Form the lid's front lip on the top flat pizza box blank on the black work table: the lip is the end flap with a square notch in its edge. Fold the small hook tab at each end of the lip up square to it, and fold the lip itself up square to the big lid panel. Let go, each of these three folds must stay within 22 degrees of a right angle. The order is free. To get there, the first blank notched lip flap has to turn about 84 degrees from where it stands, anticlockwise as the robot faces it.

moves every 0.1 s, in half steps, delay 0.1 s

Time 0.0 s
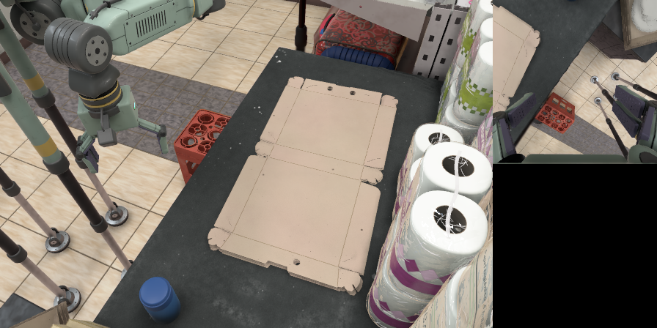C550 R435640375502600499402501480120e469601457

hold
R508504497496496499500e500492512
R523510491491488495500e497474523
R539516487486480490500e496472529
R550520483482474486500e499490534
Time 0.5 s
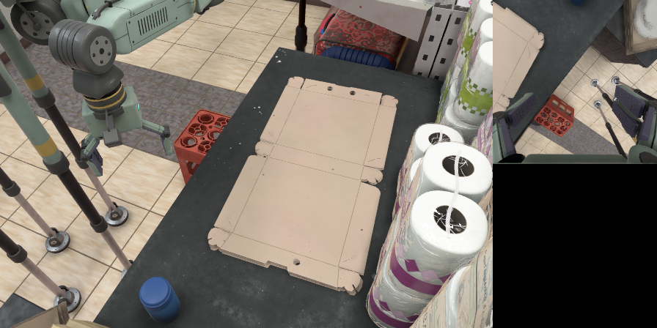C550 R438642374504600495403503474120e469599459

R556522480478472485500
R560522480476472485500
R560524478476472483500
R558524480477472483500
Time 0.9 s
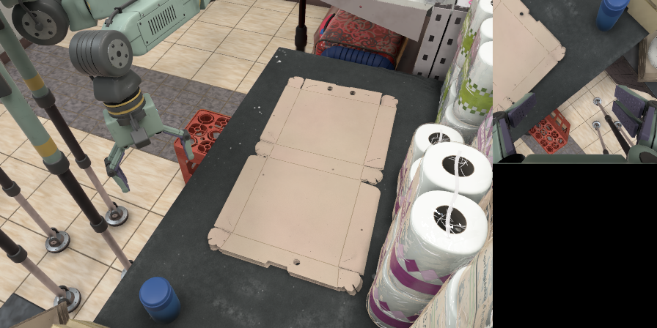C550 R450646370516597483411507455120e468599465

R558526480477470483500e502532516
R558528480476470485500e502540516
R560532480476470485500
R560532480477472483500
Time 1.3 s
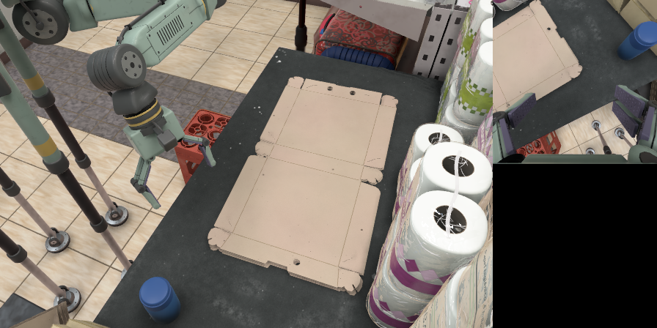C550 R462652366531591472423507436120e469605468

R558532480477472483500
R558534480477472483500
R558536480478470485500
R558538480478470485500
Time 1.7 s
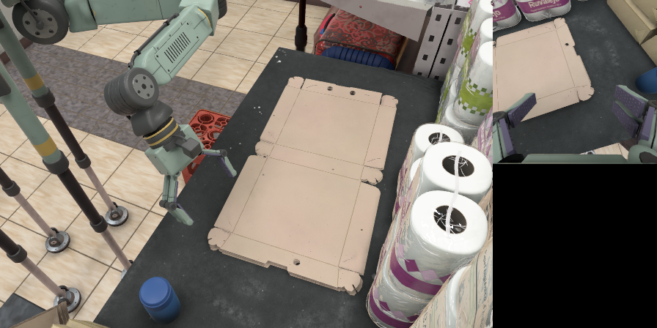C550 R474659362547582467438504422120e469611469

R556538482477472483500
R556538482477472483500
R548534483480474487500
R541526486484480488500
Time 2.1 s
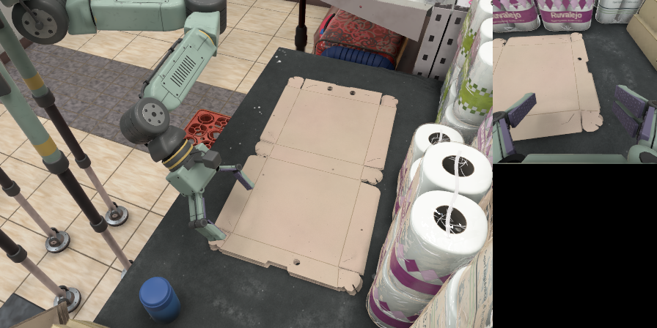C550 R485666358562571466456497410120e468619467

R527516490489486491500
R515510494493492495500
R506506497
hold
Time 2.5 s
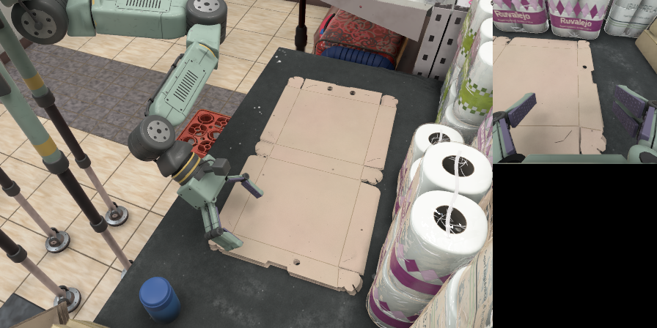C550 R490669356568565468463492407120e468624464

hold
R502502500
R508518497498500500500
R513538492498498500500
R511546492
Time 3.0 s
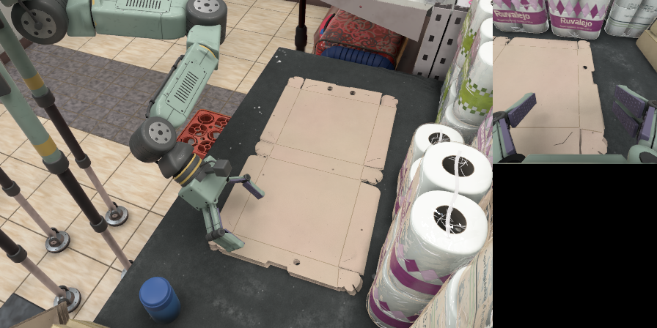C550 R491671356569565467463492407120e468625464

R507542495
R504534499
R502528500
hold
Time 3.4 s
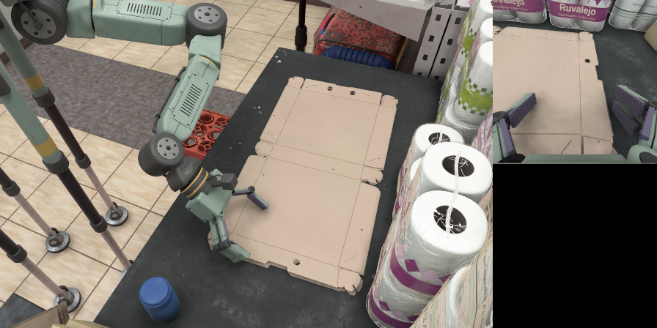C550 R493679355569565468464492407120e467630463

R498514498
R498512498
hold
R498510498495502505492
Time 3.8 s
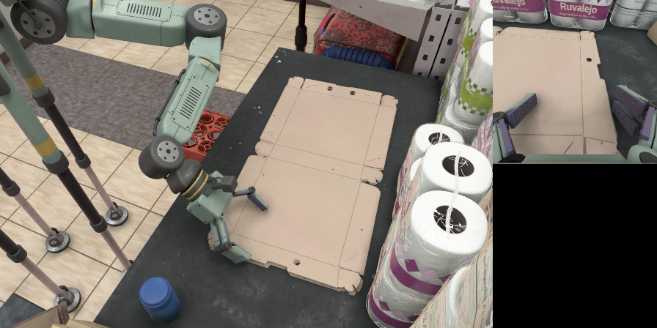C550 R493680355570564469464494407120e467630463

R496508503493502505500
R497504505491502507500
hold
R500510500
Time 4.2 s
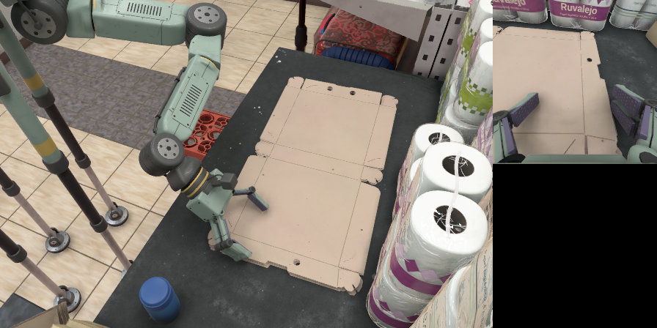C550 R493679356569565467464492407114e467630464

R500512502496502503497
hold
hold
R500506502491502505490
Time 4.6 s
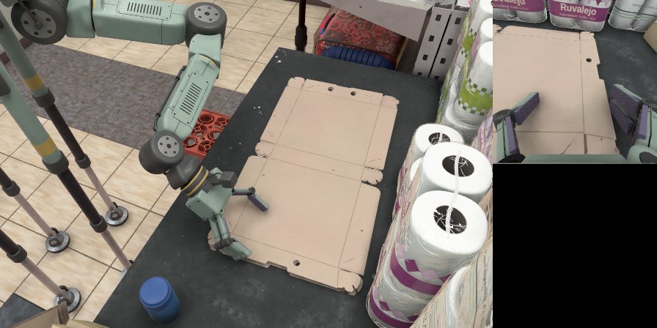C550 R492679356569565466464491407113e467630465

R500500502483502508490
R499496506471502512490
R502494512464500515490
R502492516460500518490
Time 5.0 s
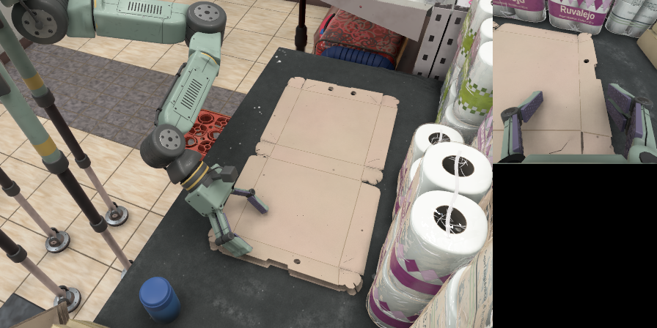C550 R492677356566563460463481409103e466632470

R503492520458500520490
R503496524458500520490
R505498525462500517490
R503500522470500514490
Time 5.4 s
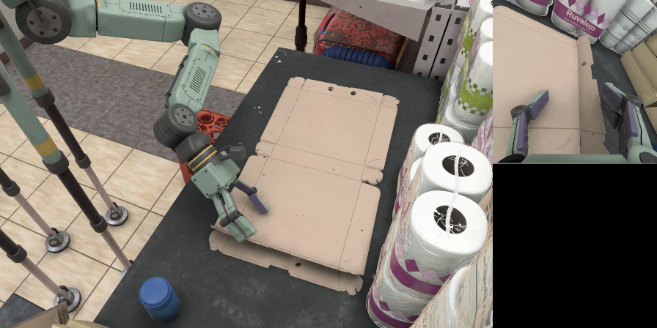C550 R493673360559557443467453418088e460641485

R502504516477500511490
hold
R499506504497498505500
hold
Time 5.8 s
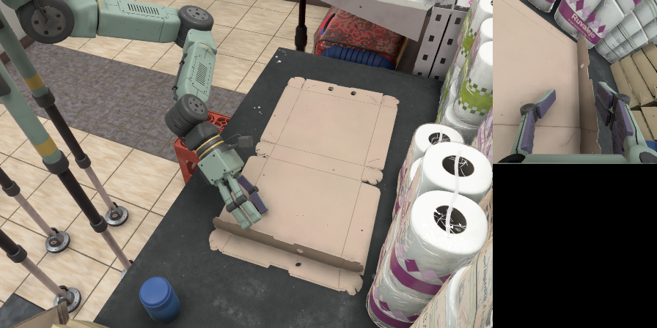C550 R493673363555550434470437428072e454647494

hold
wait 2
R500500500500500500500
hold
hold
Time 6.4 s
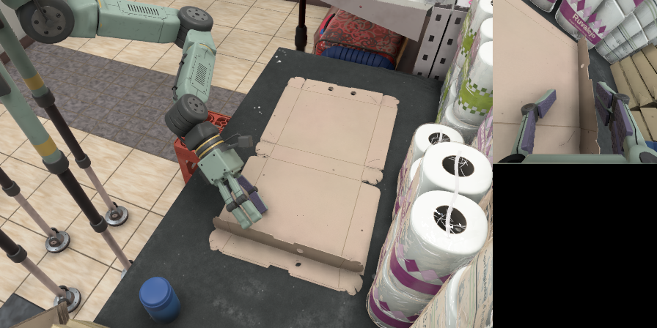C550 R493673363556550434471437428072e453647494

hold
hold
R494502487514500496490
R488502473527500490490
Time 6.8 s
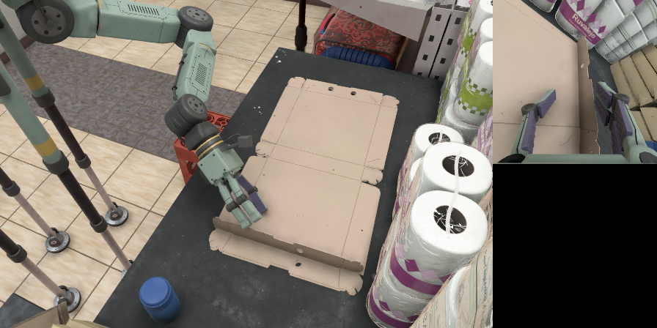C550 R493672363556550434471437428072e453647494

R485502466535500487490
R486504472537500487460
R489508475537500487460
R489508477537500487460
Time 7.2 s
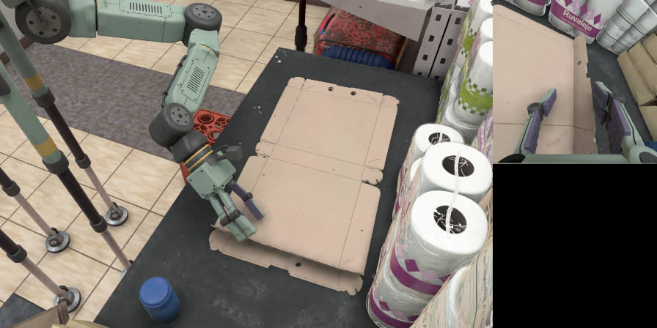C550 R490672357560559446466458416061e462639482

R491502477536500485460
R491494479534500485460
R496494482535500487462
R498496488535500487500
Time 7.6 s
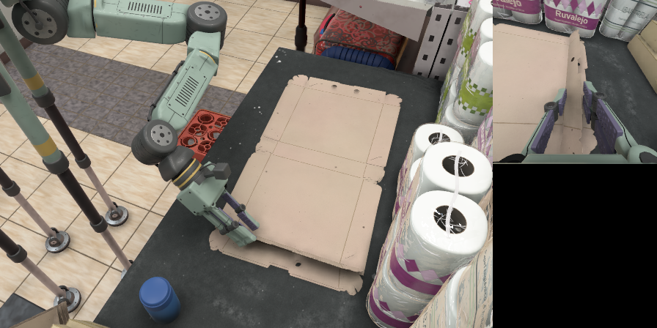C550 R488672353567564462463483408024e467630466

R499498494535500487500
R500500498534500485500
R498504498535500487500
R498506500531500488500
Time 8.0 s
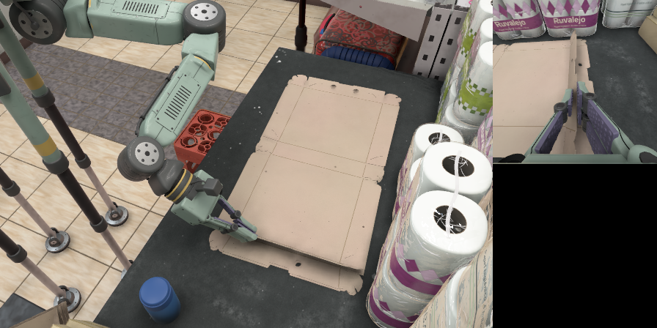C550 R488671351573564478463510408005e468622453

R496506501519500493500
R492508501
R482510504
R475510509
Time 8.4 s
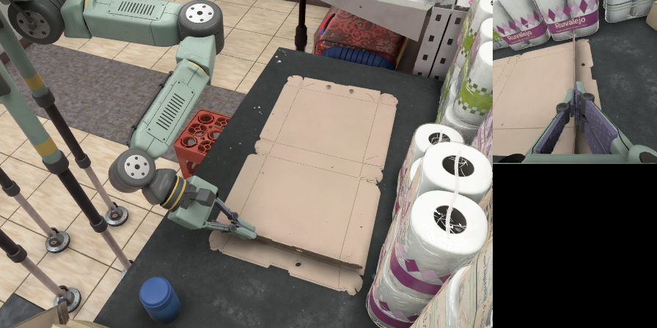C550 R488671352577563486464524410000e468618446

R479510509
hold
R496510501
hold
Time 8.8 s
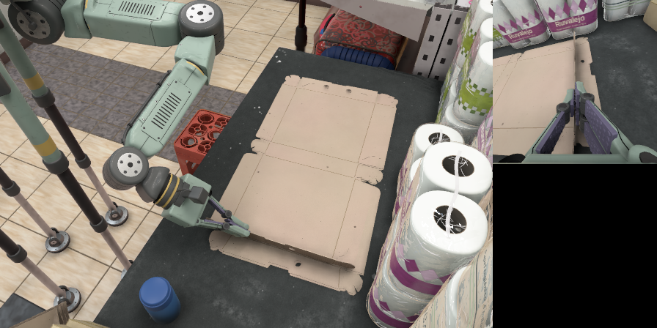C550 R485671353577562485464523410000e468619446

R496510501499500504540
R496506503500500502540
R497502505500500502540
R489488512496502503540
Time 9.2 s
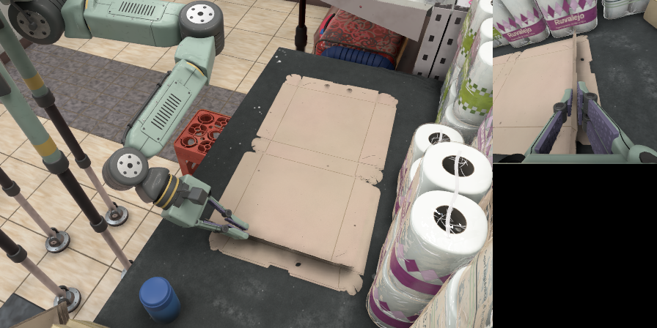C550 R484671353576563486463524410015e468619446

R479484523495504505540
R472488530491508507540
R472494532489510510540
R474500534487510512540
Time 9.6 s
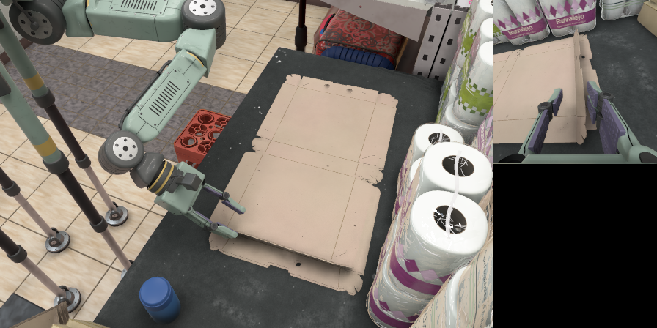C550 R480669358573565480459518411047e469618452

R477504535485512512540
R480508533484514512540
R480512533484514514535
R482514531486514514500e487512583
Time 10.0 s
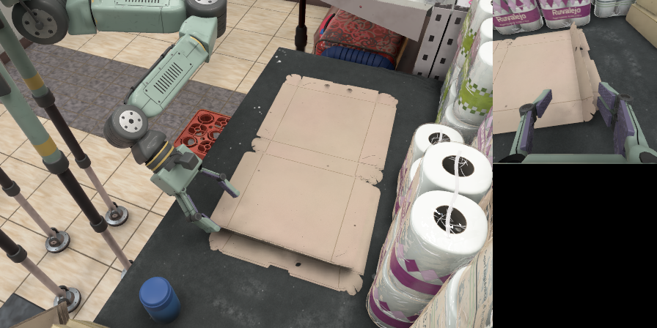C550 R475670366564568465449503414087e468622472

R484520528486514514500
R485526524485514512500
R486532518487512512500
R491532511491506507500
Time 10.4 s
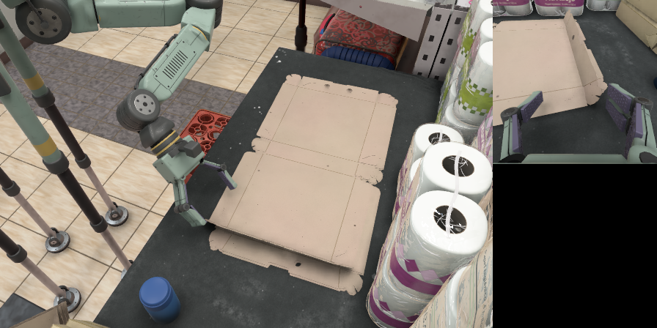C550 R472674370555569453442491419104e465625483

R497528505496502503500
R498518502
hold
hold
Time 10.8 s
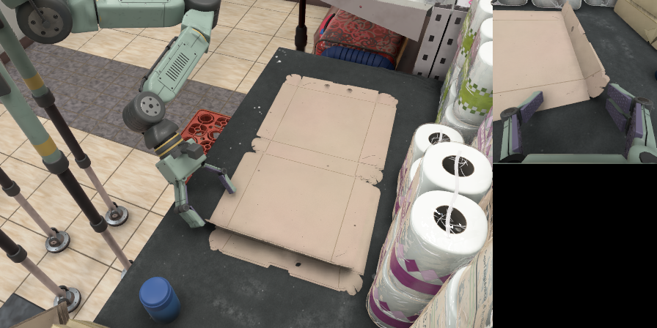C550 R471678371553568450441489420104e463628488

hold
R507506493499484504505
R515506488499468504500
R518506485499458504500
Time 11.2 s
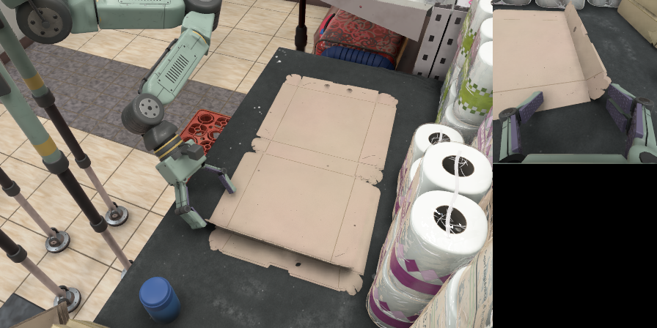C550 R472678371556569454446488417107e463629487

R519504489498460502500
R511504492498474502500
hold
hold
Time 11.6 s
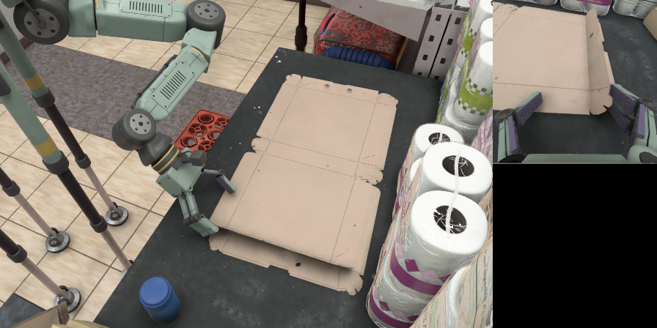C550 R475678369564569468466488407109e465634474

hold
R500504502496498503475
R501502504
R499500510496498503500
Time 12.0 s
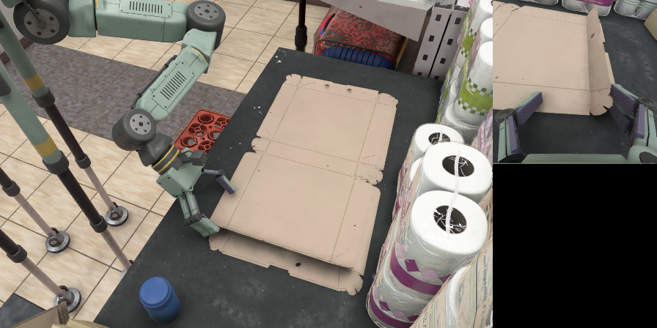C550 R475678369564569467467487407107e465634475

R500500514494496503500
R502502514
R503504510496496503500
R503506504496498503500
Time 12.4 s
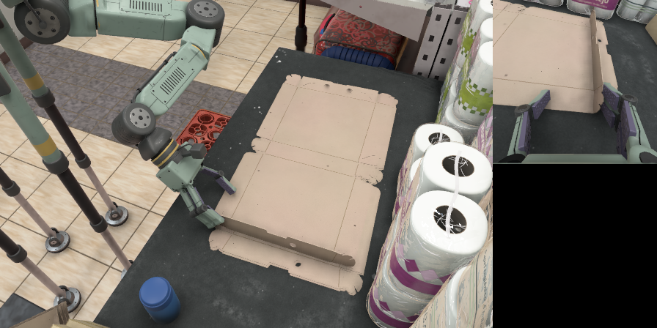C550 R475677372565569467469485406084e464634478

hold
hold
hold
hold
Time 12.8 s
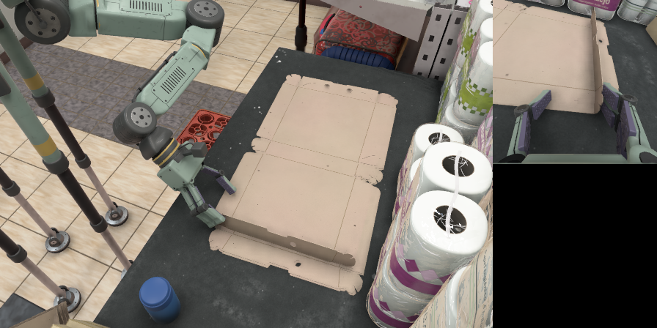C550 R475677372565569467469484406084e464635478

R500500500500500500500
hold
hold
hold
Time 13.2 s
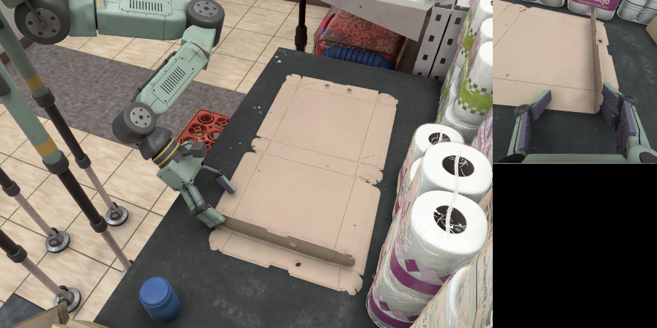C550 R475677372565569467469485406084e464634478

hold
R498506498498506500512
R494508497498516500500
R490510497500528500500
R486510500502536500500
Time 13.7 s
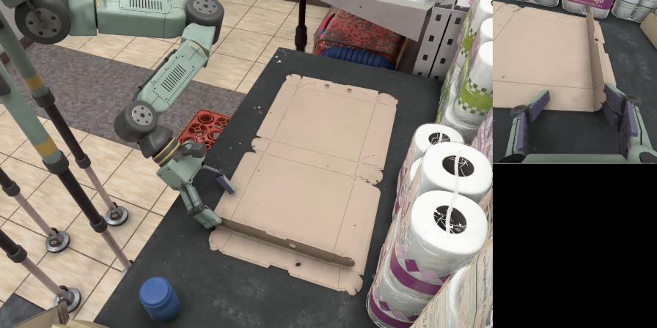C550 R474677372563568462462484409092e464634480

R482508504504540499500
R483506506502538500500
R489506506500524502500
hold
